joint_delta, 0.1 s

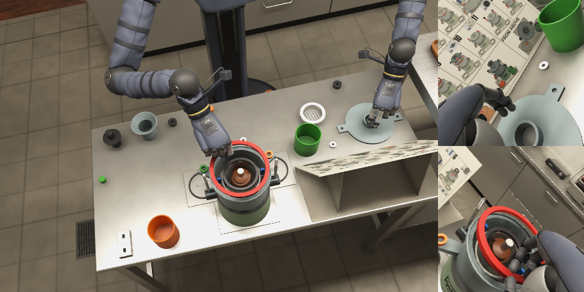R joints 31 37 -25 116 37 -87 25, 542 -207 258, 3 3 -100, 98 22 3, 0, tips 17 36 106, 19 55 108, 6 45 62, -10 43 56, -22 42 51. L joints 61 67 -99 94 81 -19 -10, 493 320 64, 0 0 -100, -79 61 0, 64, tips 15 -8 125, 24 -86 126, 6 -86 125, -10 -40 66, -22 -39 60. Torso joints 774. Base. Camera 1023 -286 1178, -47 7 -88, 32 94 -9

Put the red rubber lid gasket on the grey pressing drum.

R491500499499493511500500t503512494i502486490m500500500r500500500l501500501 L500500500500501500499501t500500500i500500500m500500500r500500500l500500500 B500500500
